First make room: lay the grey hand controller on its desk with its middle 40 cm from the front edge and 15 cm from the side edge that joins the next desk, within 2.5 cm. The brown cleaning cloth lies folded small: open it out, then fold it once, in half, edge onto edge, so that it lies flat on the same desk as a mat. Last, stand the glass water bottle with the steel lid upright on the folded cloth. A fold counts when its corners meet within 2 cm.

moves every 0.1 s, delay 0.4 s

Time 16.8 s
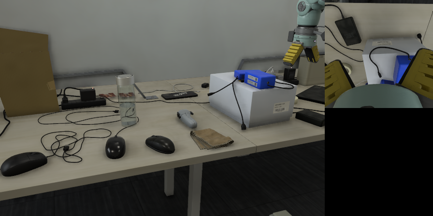C520 R618549501500600500413500451087e632502464

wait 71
R493500500500500500475e500497503
R484500501e504490507
R475500501e507479514
R471500502e505476520
R466500502e496483522
R459501502e486494525
R451500501
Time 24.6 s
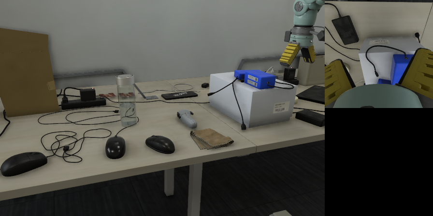C520 R614549501500600500413500451083e632500465

R447501501501500501500
R445502500502501501500
R445503499506501503500
R444504500510501506500
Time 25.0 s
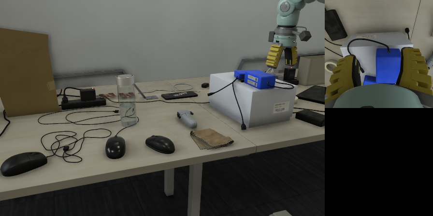C520 R599549502500600499413500451063e631494474

R445505500512501507500
R446506499513501507500
R446506499514501507500
R446506499514501508500
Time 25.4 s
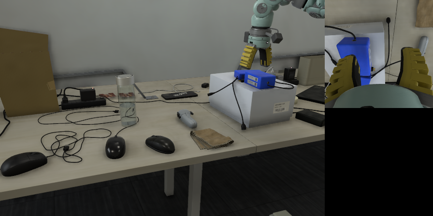C520 R577550502498600505412501452063e617499483

R445505499514501508500e461506501
R447505499513502507500
R448504500513502507500
R454505500512501506500
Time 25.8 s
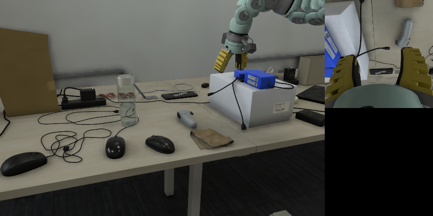C520 R555552502489597523412501453063e603503484

R465504499509500505500
R477502500506500503500
R490500501
R496499501502500501500
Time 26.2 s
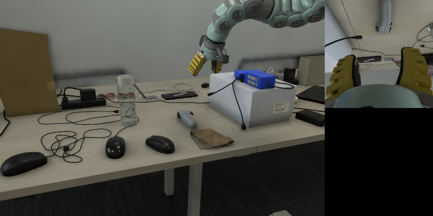C520 R534555501481590539410500456063e587506484

hold
hold
hold
hold
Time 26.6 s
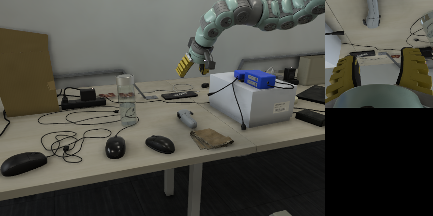C520 R526556501478586546410500456063e578508481

hold
hold
R500501500
R500505500e500503502
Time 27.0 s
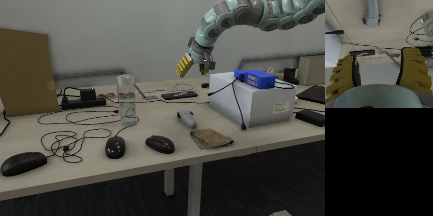C520 R526555501477586546410500456063e578508480

R500511500e500510502
R501518500e500518501
R500524500e500523499
R500529500e500526498
R500527500e500525499
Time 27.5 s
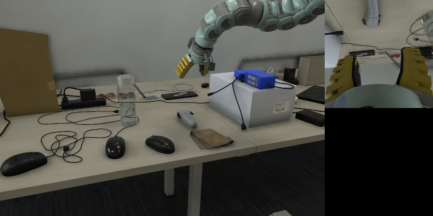C520 R526557501477586546410500456063e578509481

R501524500e501523500
R500521500e500522501
R500523500e500523500
R500523500e500523500
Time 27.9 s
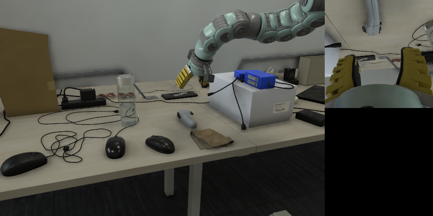C520 R526567501477586546410500456063e578517480

R500523500e500523500
R500522500e500523500
R500522500e500523500
R500523500e500522500
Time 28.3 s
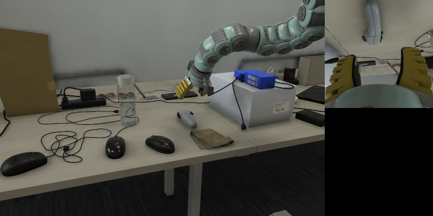C520 R526576501477586546410500456063e578527481

R500521500e500521501
R500515500e500518501
R500507500e500511501
hold
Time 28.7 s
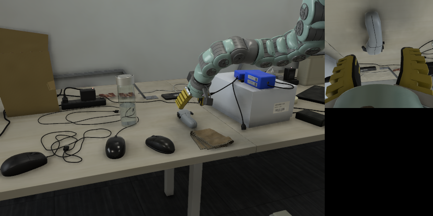C520 R526585501477586547410500456063e578536480

hold
hold
hold
hold
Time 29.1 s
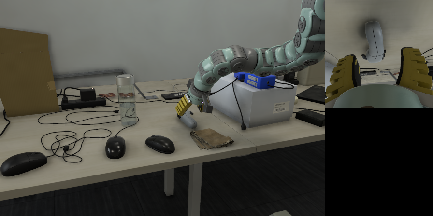C520 R526591501477586546410500456063e578543481

hold
hold
hold
hold
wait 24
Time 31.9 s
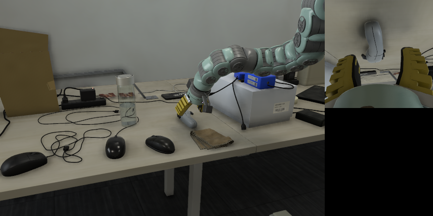C520 R526591501477586546410500456063e578543481

R500506503500501500460
R499512505500502500460
R499520508500503500460
R498523509500503500500
R498521508500502500463
R499516506500502500500
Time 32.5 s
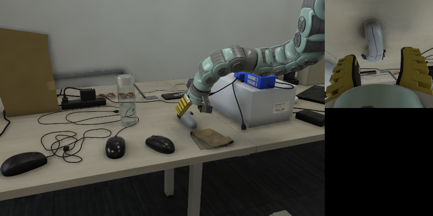C520 R526591501477586547410500456063e578543481

R500509504
R501504501
hold
hold
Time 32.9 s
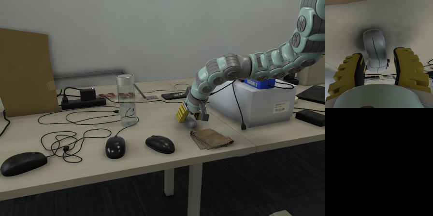C520 R525600505480586547408501460043e576547479

hold
hold
R502504499499500500493
R502504499499500500504
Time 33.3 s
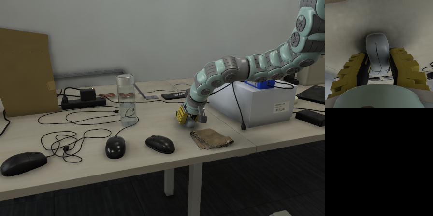C520 R524601506480585548408500461031e575548479

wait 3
R502494500499499500500
R501485502499498500500
R495480514500496500500
R488482527501494500500
R482488538501492500500
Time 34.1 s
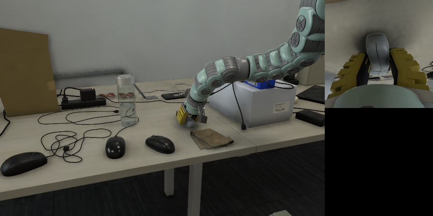C520 R525601506479586547408500460030e576547479

R480495543500492500500
R478498546500491501500
R479498546501491501500
R482499543501492500500
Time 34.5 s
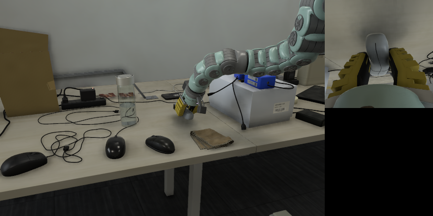C520 R522594513477586546411500455030e575544483

R483500537501493500500e465492511
R486504528501494500500e472493511
R489508520501494501500e478492512
R495515509500496500500e482492509
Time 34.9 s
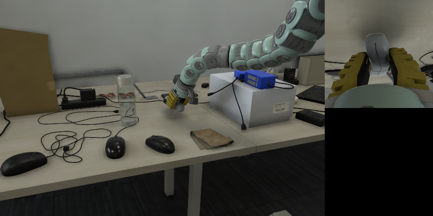C520 R514594531472586542417500445030e565540488

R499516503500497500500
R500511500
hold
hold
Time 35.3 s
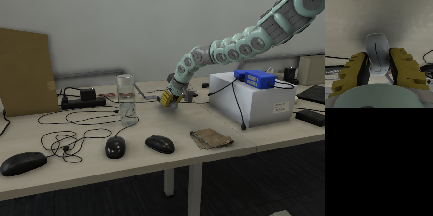C520 R509597542468586540421500438030e552536492

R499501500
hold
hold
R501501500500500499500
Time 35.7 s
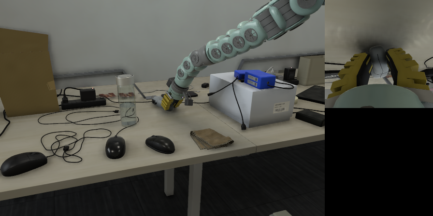C520 R509601542467586540423500437024e549535494

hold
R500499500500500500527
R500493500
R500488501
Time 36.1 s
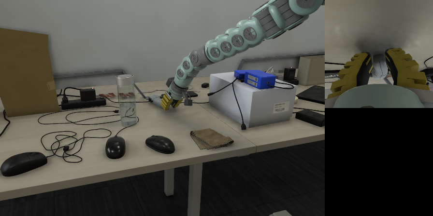C520 R508601542467586540423500437024e548534495

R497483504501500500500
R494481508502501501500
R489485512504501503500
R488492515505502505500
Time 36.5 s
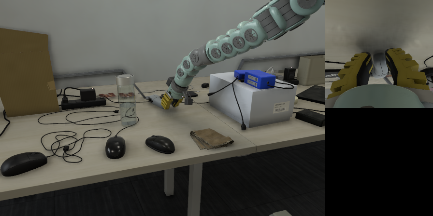C520 R508599542467586540423500437024e549534494

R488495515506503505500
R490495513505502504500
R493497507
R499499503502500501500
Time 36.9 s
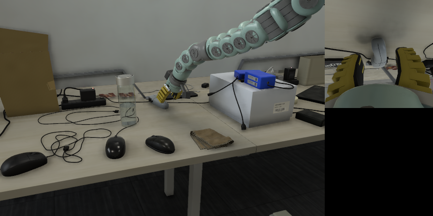C520 R506593546466583543422500438052e549533495

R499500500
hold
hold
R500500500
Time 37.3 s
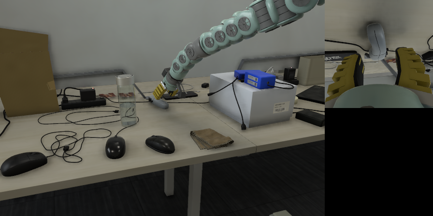C520 R502592550463579549421500439052e544527498

R500500500
hold
hold
R500504500e499502501
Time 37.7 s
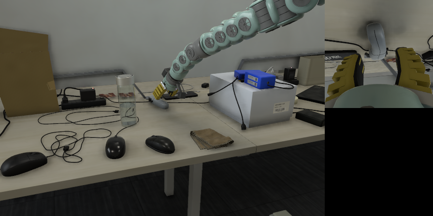C520 R502592550463579549420500439052e544528498

R500512500e499510501
R500519500e500519500
R500522500e500523500
R500518500e499518500
R500511501e499510500
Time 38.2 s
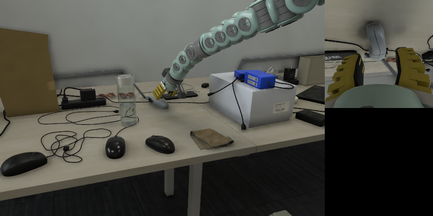C520 R502592550463579549420500439052e544528498

Re500503500
R499500500
hold
hold
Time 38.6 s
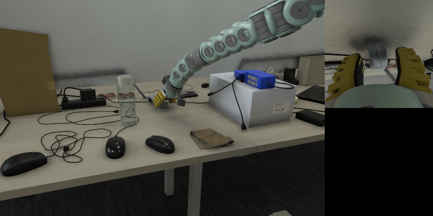C520 R502601550463579549420500439052e544537498

hold
R500500500500500500463
hold
hold
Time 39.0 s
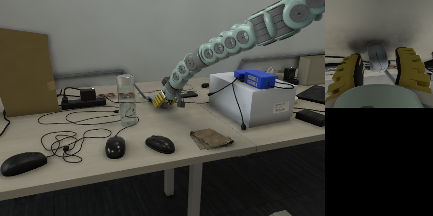C520 R502601550463579549420500439052e544537498

hold
hold
hold
hold
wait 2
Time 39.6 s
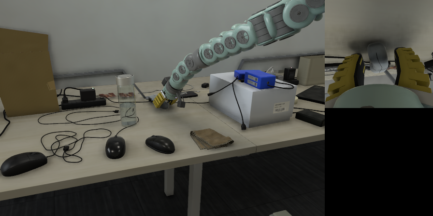C520 R502601550463579549420500439046e544537498

hold
hold
hold
R501501499500500500493
